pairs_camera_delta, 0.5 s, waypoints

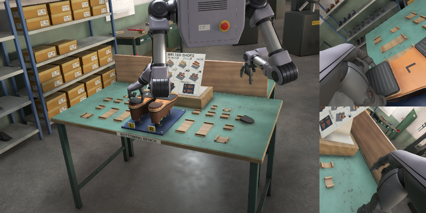R 528 -169 1837, 7 84 54, -24 -51 82, 55, tips 15 -1 124, 25 94 125, 5 43 74, -11 40 66, -27 38 59. L -144 -41 1811, 0 89 45, 94 15 -30, 43, tips 15 -6 124, 24 -85 126, 5 -44 72, -11 -40 64, -27 -37 57. Base. Camera 837, -7 -91 -40

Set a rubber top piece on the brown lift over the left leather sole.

R: position x=+0 y=+0 z=+0 grip=+1 thumb thumb_x=+0 thumb_y=+0 thumb_z=+0 index index_x=+0 index_y=+1 index_z=+0 middle middle_x=+0 middle_y=+0 middle_z=+0 ring ring_x=+0 ring_y=+0 ring_z=+0 little little_x=+0 little_y=+0 little_z=+0 | L: position x=-1 y=-19 z=-8 grip=-15 thumb thumb_x=+1 thumb_y=-7 thumb_z=+0 index index_x=+0 index_y=+5 index_z=+0 middle middle_x=+0 middle_y=+0 middle_z=-5 ring ring_x=+0 ring_y=+0 ring_z=-5 little little_x=+0 little_y=+0 little_z=-2
